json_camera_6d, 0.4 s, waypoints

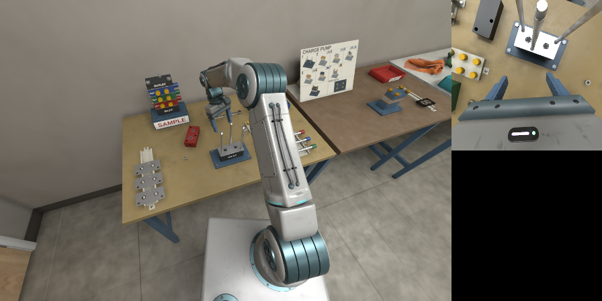R -14 -123 846, 21 75 63, -72 55 -41, 82. Base. Camera 734, 0 -59 -80
{"arm": {"position": [-0.014, -0.123, 0.846], "rotation": [0.655, 0.370, -0.659, -0.725, 0.554, -0.410], "gripper": 0.082}, "base": [0.000, 0.000, 0.000]}

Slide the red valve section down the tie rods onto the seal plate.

{"arm": {"position": [-0.057, -0.125, 0.842], "rotation": [0.913, -0.001, -0.407, -0.256, 0.777, -0.575], "gripper": 0.082}, "base": [0.000, 0.000, 0.000]}
